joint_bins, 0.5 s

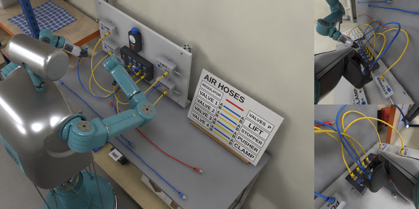R joints 75 9 -67 100 34 -84 -28, 547 28 196, 69 -31 -65, 13 94 -32, 0, tips 17 37 106, 19 54 108, 6 45 63. L joints 20 31 21 135 67 -93 -76, 456 298 224, 76 12 -64, -11 99 5, 0, tips 16 -35 107, 19 -50 108, 7 -45 63. Torso joints 301. Base. Camera -196 -887 1337, 46 45 -77, 70 -72 0

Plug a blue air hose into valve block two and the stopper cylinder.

141 90 119 77 145 135 132 0 128 128 128 128 128 128 128 128 128 159 140 97 49 126 130 105 1 128 126 128 129 129 127 128 128 128 127 128 128 128
